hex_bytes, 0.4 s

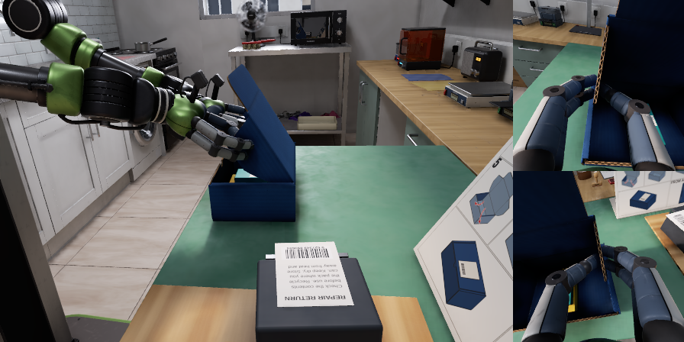R -32 207 616, 86 48 -14, -20 6 -98, 0, tips 0 -4 143, 12 11 146, -12 13 146. L -5 228 823, 96 28 -9, -9 -2 -100, 0, tips 0 4 144, 12 -9 146, -12 -10 146. Base. Camera 351, -2 38 92, 100 5 0

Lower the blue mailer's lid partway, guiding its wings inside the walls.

80F8227EC800800800D5A80072F81E8008A38098008AE80B800800800800800800FEE800800800800800800800800800800800800
